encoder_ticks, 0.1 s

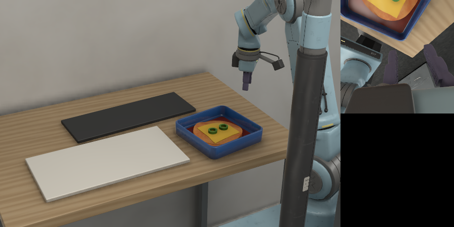R joints -21 11 -33 115 -9 65 -79, 451 -54 182, 1 1 -100, 70 -71 -1, 40. Torso joints 503. Camera -763 842 888, 78 -41 -47, -47 -88 -1
1812,2178,1670,3358,1944,2788,1146,40,503

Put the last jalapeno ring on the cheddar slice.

1811,2180,1668,3357,1935,2793,1149,40,503
